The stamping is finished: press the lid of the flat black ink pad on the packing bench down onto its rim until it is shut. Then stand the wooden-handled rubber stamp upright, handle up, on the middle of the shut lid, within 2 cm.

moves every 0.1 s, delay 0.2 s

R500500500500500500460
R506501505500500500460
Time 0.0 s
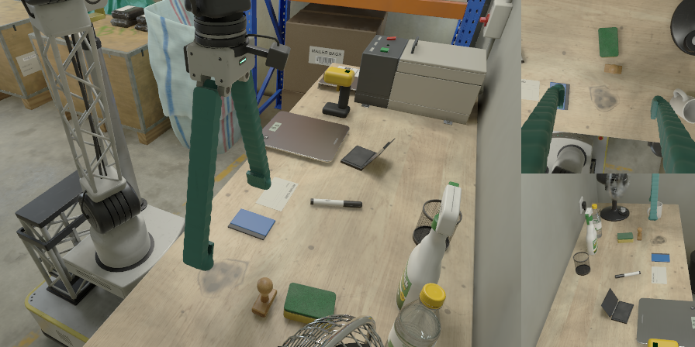C538 R490622365500600500456500410190e398534454

R514503513500501500460
R525505522
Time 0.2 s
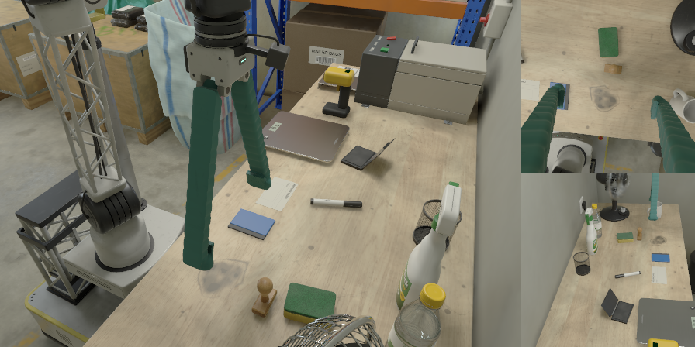C538 R490622366500600500456500410190e398534454

R534506530500502500460
R539507534501502499460
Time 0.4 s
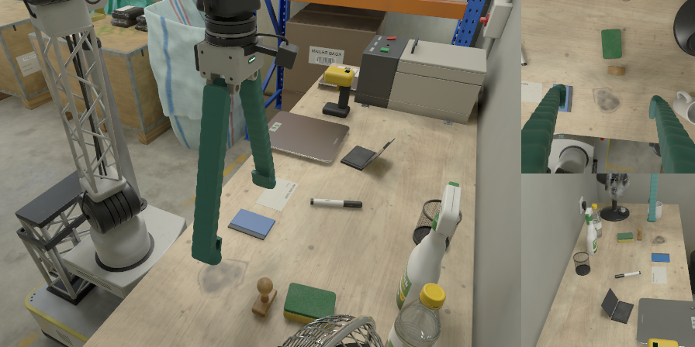C538 R494622369499600500455499411180e399534454

R540508536501502499460
R541508537502502498460
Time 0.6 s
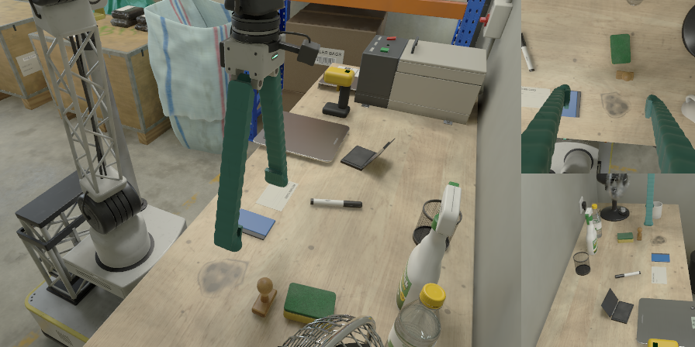C538 R502624376498600499454498411162e401534454

R542508538502503498460
R541507537502503498460
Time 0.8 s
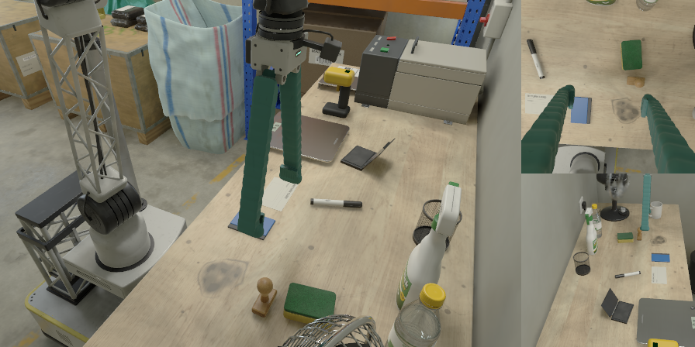C538 R510626383498600498453498412144e404535455

R541508537502502498460
R541508536502502498460
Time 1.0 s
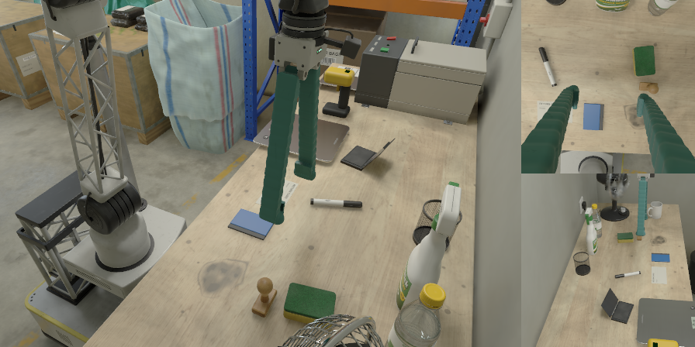C538 R517627389498600499451498413131e408535455

R542508536502502498460
R542508537502502498460
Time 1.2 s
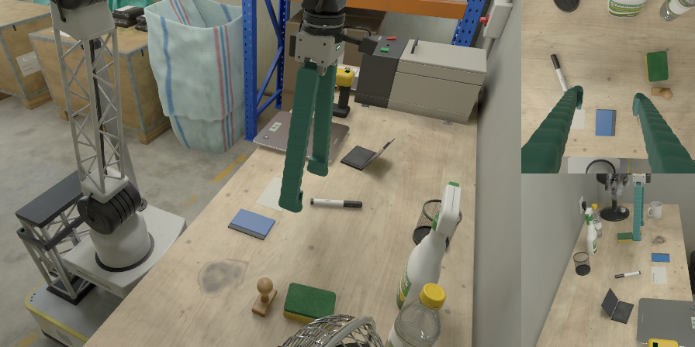C538 R528629399499600498449498414108e413536455

R541507537502503498463
R541508536
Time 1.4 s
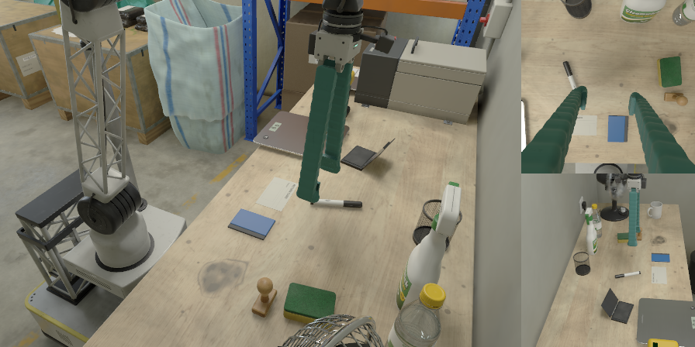C538 R535630405498600498448498414095e418537456

R542507536502502499500
R542508536502502499500
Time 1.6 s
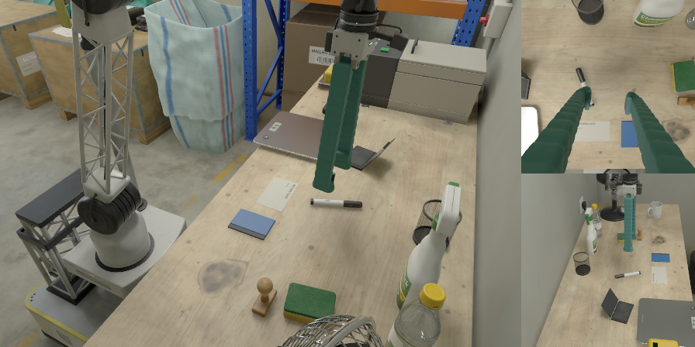C538 R544632413499600498447498416077e424538456

R542508536502503498500
R541508536502503498500
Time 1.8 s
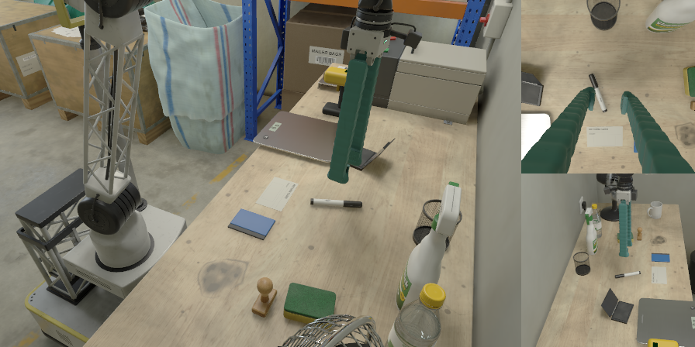C538 R555634422498600498445498417058e431540457

R541509536
R541508537502502499500
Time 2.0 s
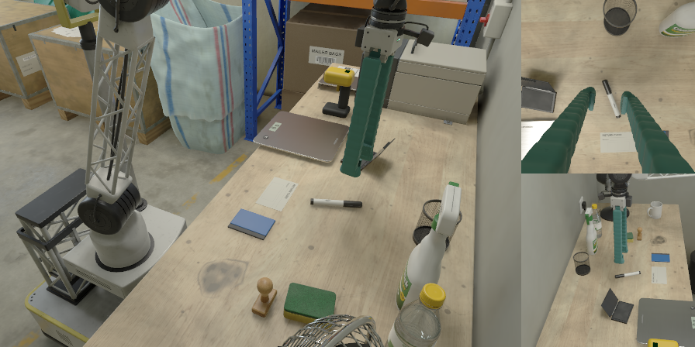C538 R563635430499600499443498418058e438543458

R541507537501503499500
R542508536501503499500
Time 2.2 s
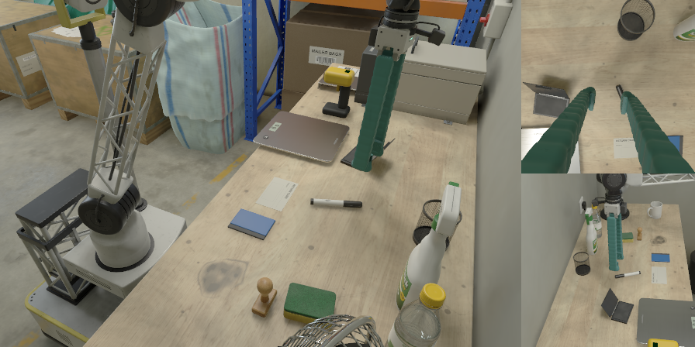C538 R572637438499600499442498418058e446545460

R542509536502502498500
R540508535502502498500
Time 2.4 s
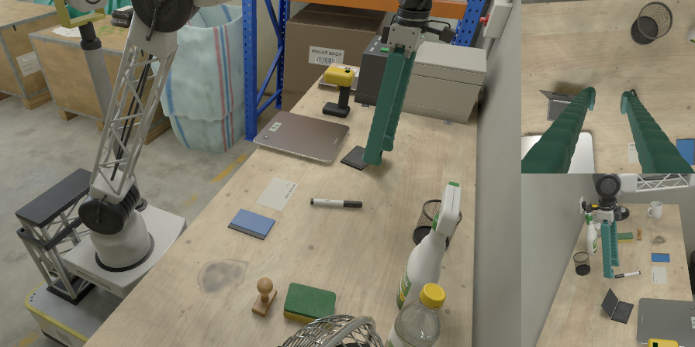C538 R581639446498600499440498420058e454549462

R537507534501502499500
R531507529501502499500
